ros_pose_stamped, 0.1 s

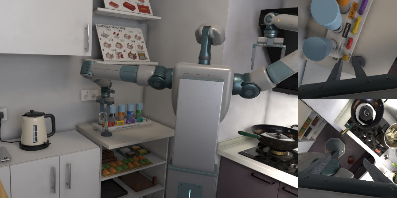R 176 -327 569, 0 0 -100, -13 -99 0, 128. L 401 690 100, 0 0 -100, -18 -98 0, 37. Base. Camera -1409 -33 651, 96 21 -19, 23 -97 6
right_pose: {position: {x: 0.1762, y: -0.3275, z: 0.5691}, orientation: {x: 0.998, y: -0.065, z: -0.002, w: 0.002}}
right_gripper: {position: 0.1280}
left_pose: {position: {x: 0.4014, y: 0.6898, z: 0.0997}, orientation: {x: 0.996, y: -0.092, z: 0.001, w: 0.001}}
left_gripper: {position: 0.0367}
base: {forward: 0.0000, left: 0.0000, turn_left: 0.000}

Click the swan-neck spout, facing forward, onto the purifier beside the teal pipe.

right_pose: {position: {x: 0.1758, y: -0.3282, z: 0.5688}, orientation: {x: 0.998, y: -0.065, z: -0.002, w: 0.001}}
left_pose: {position: {x: 0.3803, y: 0.6551, z: 0.1584}, orientation: {x: 0.989, y: -0.145, z: 0.001, w: 0.001}}
left_gripper: {position: 0.0347}
base: {forward: -0.0001, left: 0.0000, turn_left: 0.000}
